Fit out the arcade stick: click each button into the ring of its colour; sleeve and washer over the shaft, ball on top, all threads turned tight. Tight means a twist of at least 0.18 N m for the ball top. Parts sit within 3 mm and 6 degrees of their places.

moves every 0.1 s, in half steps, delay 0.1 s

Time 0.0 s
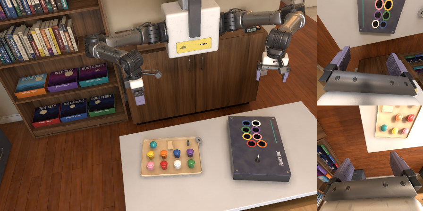C542 R460697489502600499522498402094e408664552 L602689493497600496403498523094e644656564

hold
B500499497
B500497487
B500495474
B500492460
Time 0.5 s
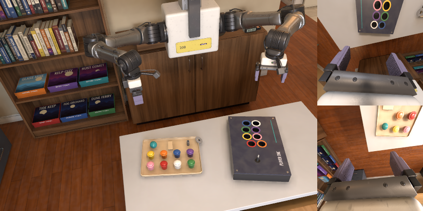C542 R454697491502600499519498402094e404664556 L597689490497600496404498526094e641656560

B501489449
B501487439
B502485431
B503484425
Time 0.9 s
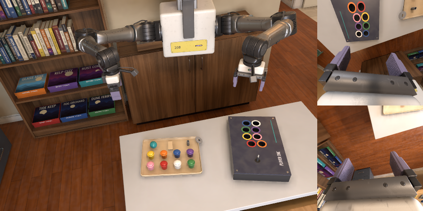C542 R422697507502600498499498400094e388664576 L562689479497600497410498544094e622656542

B504483421
B504483419
B506484420
B507485424
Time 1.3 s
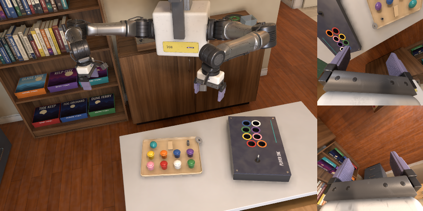C542 R392697529501600498479498402094e371664607 L523689473496600498421498561094e591656521

B506487429
B506488437
B506491446
B505493458
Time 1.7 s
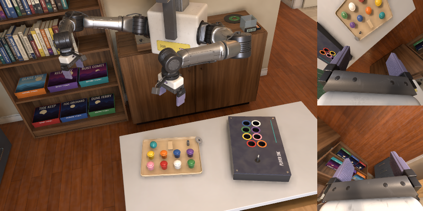C542 R370697552501600498462498408094e364664633 L488690473496600498434498575094e564656507

B503495470
B502497484
hold
hold
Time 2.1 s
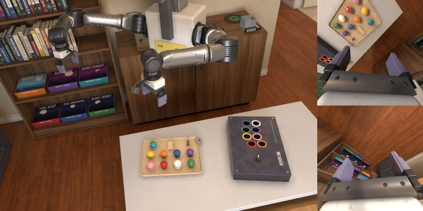C542 R364697560501600498456498410094e362664642 L478689475495600499438498579094e555656504

hold
hold
hold
hold
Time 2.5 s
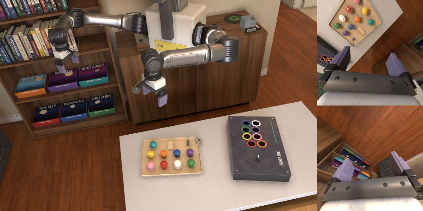C542 R364697560501600498457498410094e362664641 L478689474495600498438498578094e556656504

hold
hold
L509512491496492502460
L520526478493484504460
L531538469488474506460
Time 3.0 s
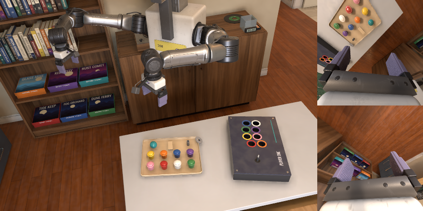C542 R364697560501600498457498410094e362664641 L479691473495600497435499576094e558657504

L533542468486470507500
L534544465484466508460
L534546465484466508460
L534546465485466510461
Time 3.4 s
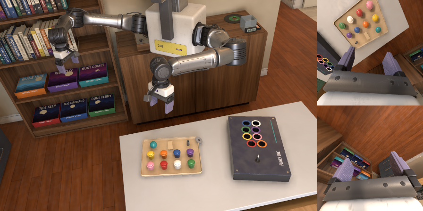C542 R364697560501600498457498410094e362664641 L486700466492599485420502560065e566661504

L535546467485468510500
L535548467484468508500
L533548468484466508500
L531550469484466508500
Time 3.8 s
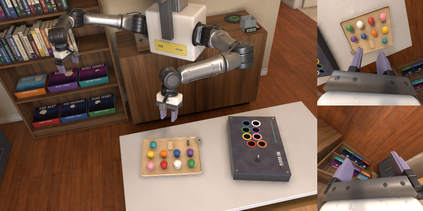C542 R364697560501600498457498410094e362664641 L493709459490596472408502540030e574665504

L529550469486468507500
L524546477488474506500
L516538483489480505500e509510500
L509522491495488503500
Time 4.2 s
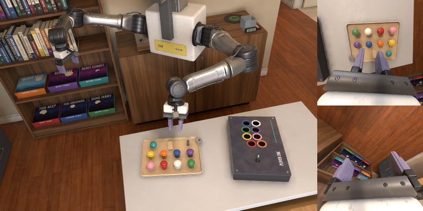C542 R364697560501600498457498410094e362664641 L499720454493592460402500518030e577669503

hold
hold
hold
hold
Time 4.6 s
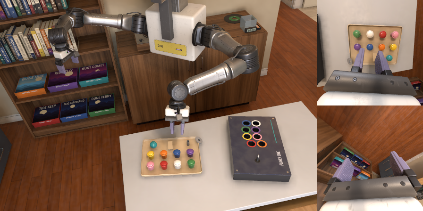C542 R364697560501600498457498410094e362664641 L499721453493591460401500516030e577669503

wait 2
L506516499
L516534496
L529558492
L538574490498498501500
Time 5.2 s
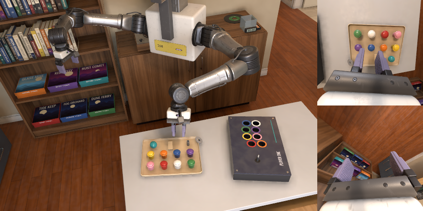C542 R364697560501600498457498410094e362664641 L502727452493591460401500516030e579672503

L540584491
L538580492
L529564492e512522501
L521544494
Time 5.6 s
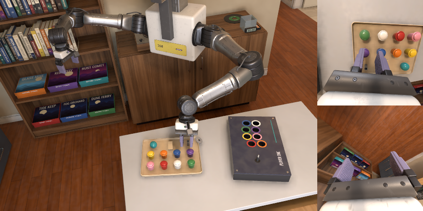C542 R364697560501600498457498410094e362664641 L510743450493591459401500515030e584679504

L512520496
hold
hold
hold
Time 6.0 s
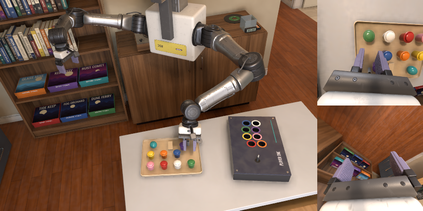C542 R364697560501600498457498410094e362664641 L511745450493591459401500515030e584680504

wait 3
L492500511
L483500524499502498500
L471498540499506498500
L465496547502508499500
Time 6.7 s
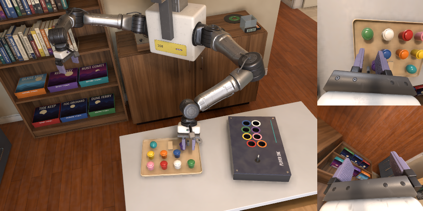C542 R364697560501600498457498410094e362664641 L508745454493591459401500517030e583680504

L470496542
L480498531500504500500
L490500516
hold
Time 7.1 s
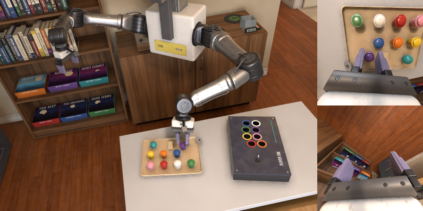C542 R364697560501600498457498410094e362664641 L504745461492591459402500520030e582679503

hold
hold
hold
L500512500
L499522498503500501500
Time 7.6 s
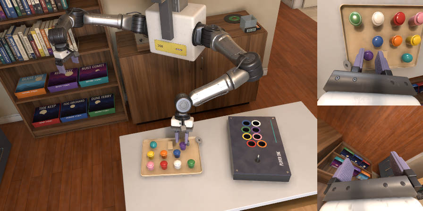C542 R364697560501600498457498410094e362664641 L503745461492591459402500520030e582680503

L499528498
L499524498
L500518500
L500508500
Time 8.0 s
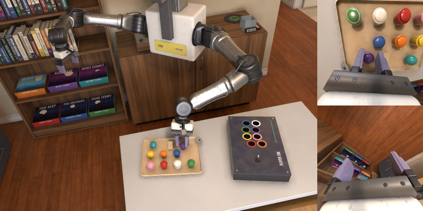C542 R364697560501600498457498410094e362664641 L503751461492591461402500520030e581682503

hold
hold
L500500500500500500482
hold
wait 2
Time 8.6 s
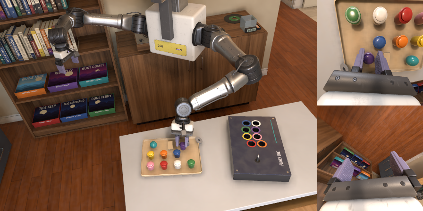C542 R364697560501600498457498410094e362664641 L503751461492591460402500520024e581682503

hold
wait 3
L503482501
L509462500500498500500e512476505
L530442503500494500500
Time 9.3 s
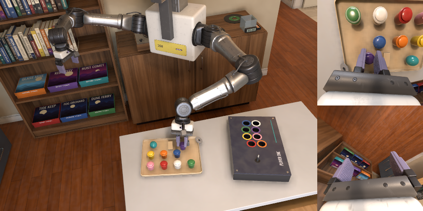C542 R364697560501600498457498410094e362664641 L504748461492591460402500520023e582680503

L556436505500490500500
L583446509500488500500
L600460512500486500500
L607472513500486500500
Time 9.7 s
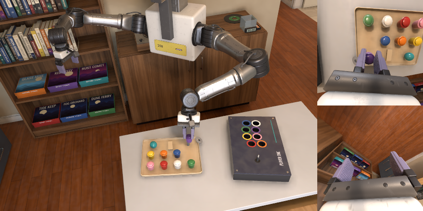C542 R364697560501600498457498410094e362664641 L516737462494591460401500513023e597677509

L608480515502488499500
L610488514502488499500
L610492514500486500500
L612494513500486500500
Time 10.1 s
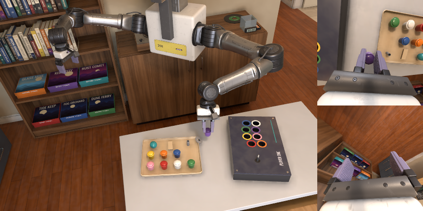C542 R364697560501600498457498410094e362664641 L539733465498592460400499504023e615680521

L612496513500486500500
L612498513500488500500
L610496514499488498500
L610496514502488499500
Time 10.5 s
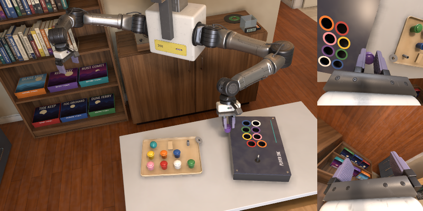C542 R364697560501600498457498410094e362664641 L562732468501591459400499495023e629687536

L609498512502488499500
L605502512500488500500e540536570
L591504512500488500500e530536559
L563510509500492500500
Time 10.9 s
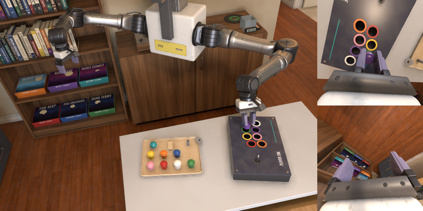C542 R364697560501600498457498410094e362664641 L584732471505591460401499487023e638693550

L533512503499496498500
L513512500499498498500
hold
hold
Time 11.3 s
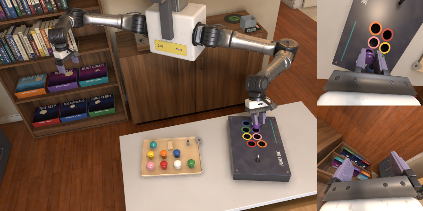C542 R364697560501600498457498410094e362664641 L590734471506591460401500483023e639695553

hold
hold
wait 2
L499512498
L498524496
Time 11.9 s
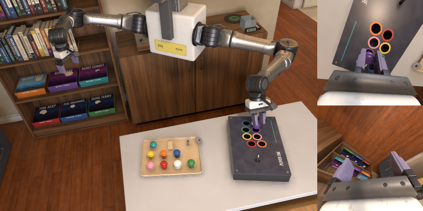C542 R364697560501600498457498410094e362664641 L590735471506591460401500483023e639695553

L498528496
L499526498
L500528500
L498528501
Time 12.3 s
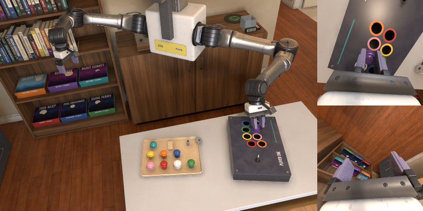C542 R364697560501600498457498410094e362664641 L590740471507591460401500483023e639694552

L498524501
L500518500
L500510500
hold
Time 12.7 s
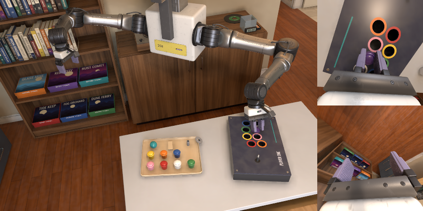C542 R364697560501600498457498410094e362664641 L590744471506591460401500483023e639694552

hold
L498514501
L499524503
L497532504
L498538505
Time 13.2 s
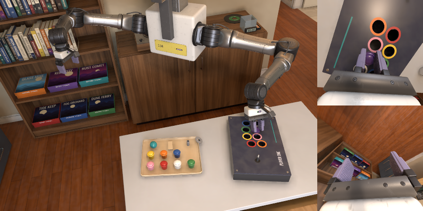C542 R365697559501600498457498410094e362664641 L590744471506591460401500484023e639694552

L498538505
L498530505
L497514504
L498496501
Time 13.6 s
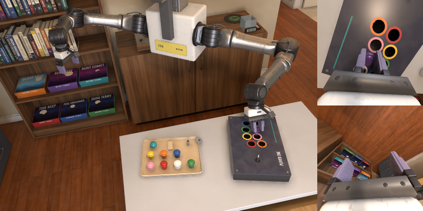C542 R364697559501600498457498410094e362664641 L590745471507591459401500483023e639694552

L498492501
hold
hold
hold
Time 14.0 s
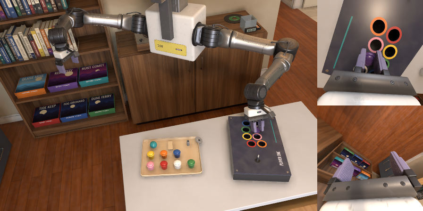C542 R364697560501600498457498410094e362664641 L590745471507591460401500483023e639694552

L500500500
hold
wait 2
L500500500500500500510
L500500500500500500507
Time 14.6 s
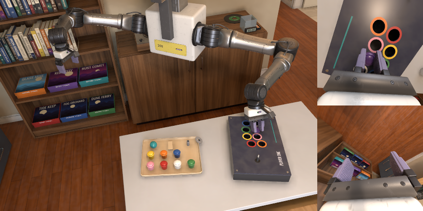C542 R364697560501600498457498410094e362664641 L590745471506591460401500483023e639694552

hold
hold
L500500500
L497484499
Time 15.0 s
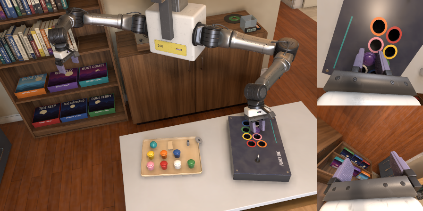C542 R364697560501600498457498410094e362664641 L590745471506591460401500483030e639694552

L492466497
L469462487500504500500
L442470473500508500500
L415482460500510500500
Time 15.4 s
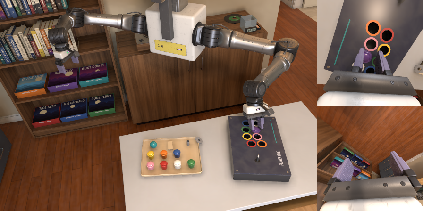C542 R364697560501600498457499410094e362664641 L584738468505591460401500486030e637692547

L399490455500512500500
L391498452500512500500
L390502451498512501500
L391506450498512501500e424470420
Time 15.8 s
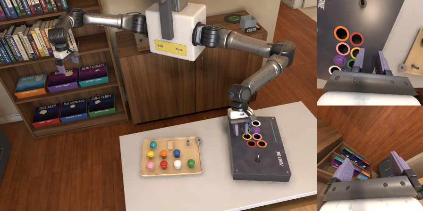C542 R364697560501600498457498410094e362664641 L560738457501591459400499495030e624685529

L392508451500512500500e416470424
L392508451500512500500e413474430
L391510452498514501500e406482433
L391510452498514501500
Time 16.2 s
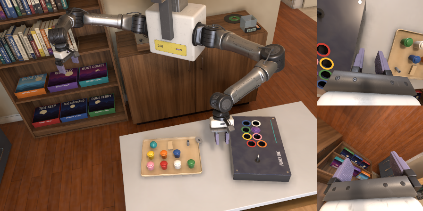C542 R364697560501600498457498410094e362664641 L541739448498591459400500503030e606680514

L391510452497512499500
L393512453497512499500
L397514456498512501500
L419518465500510500500
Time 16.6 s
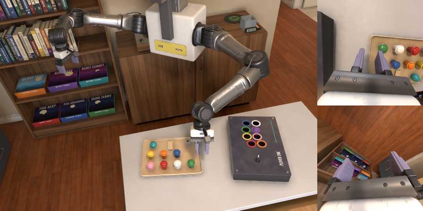C542 R364697560501600498457498410094e362664641 L519742439495591458401500512030e585680504

L444520474500508500500
L473514487
hold
hold
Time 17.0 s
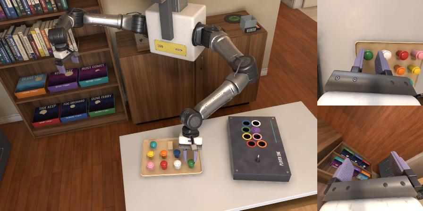C542 R364697560501600498457498410094e362664641 L511745435494591459401500515030e577682502

L502500499
hold
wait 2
L502512499
L501524497498500501500
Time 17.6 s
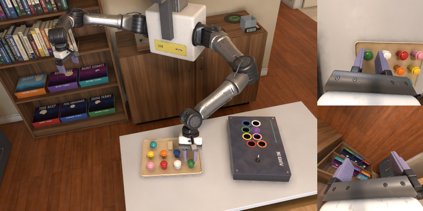C542 R364697560501600498457498410094e362664641 L511745435493591459401500515030e577682502

L501528497e495506498
L499524498
L500516500
L500510500
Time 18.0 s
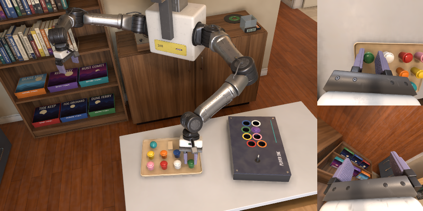C542 R364697560501600498457498410094e362664641 L511750435493590458401500515030e576684501

hold
hold
L498500501500500500482
hold
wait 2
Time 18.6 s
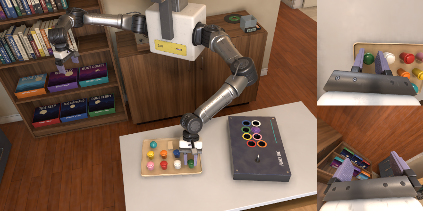C542 R364697560501600498457498410094e362664641 L511751435493590458401500515030e576684501

hold
hold
hold
hold
L503482501
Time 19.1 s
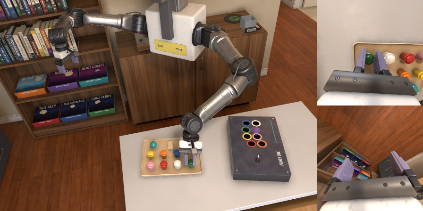C542 R364697560501600498457498410094e362664641 L511751435493590458401500515023e576684501

L509462504500498500500
L533446517500494500500
L560446530500492500500
L583454543500490500500
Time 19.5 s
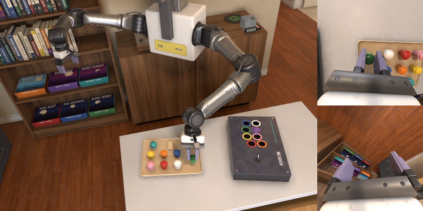C542 R364697560501600498457498410094e362664641 L519740439495590457401500511023e584680504

L592466550502490499500
L597474554502488499500
L597480554500490500500e594496553
L599484553500490500500
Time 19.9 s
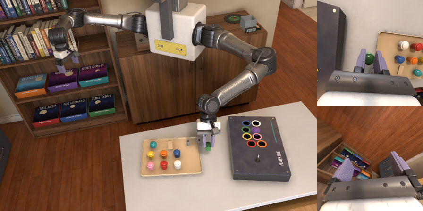C542 R364697560501600498457498410094e362664641 L538735450498590457400499504023e604678513

L601488554502490499500
L600490555502488499500
L600490555500488500500
L599492553500490500500
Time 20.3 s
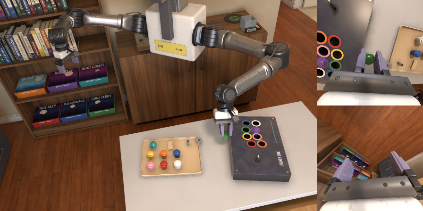C542 R364697560501600498457498410094e362664641 L556733460501590457400500497023e622683527

L599494553500490500500
L592500550502490499500
L581508544502490499500
L556518530
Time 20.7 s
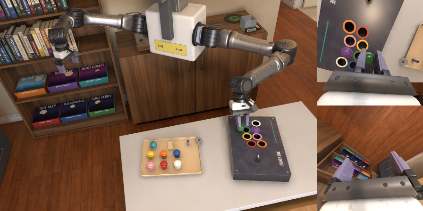C542 R364697560501600498457498410094e362664641 L577733471504591458401500489023e635690544

L529522517500496500500
L509514504
hold
hold
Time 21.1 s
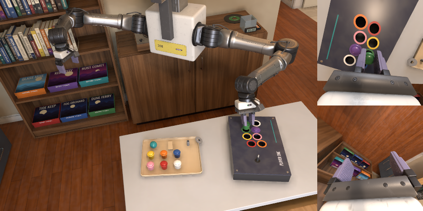C542 R364697560501600498457498410094e362664641 L579735472505590458401500488023e637692547

hold
hold
L502508499
L501516497
L502524499
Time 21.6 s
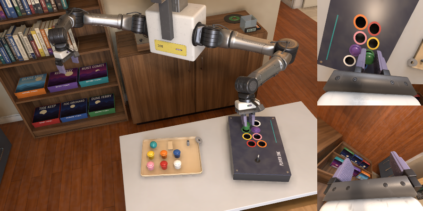C542 R364697560501600498457498410094e362664641 L579737472504590458401499488023e637692547

L500526500
L500528500
L500526500
L498522501
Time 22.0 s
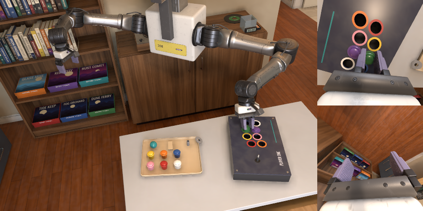C542 R364697560501600498457498410094e362664641 L579743472504591458401500488023e636692547

L498518501
hold
hold
hold
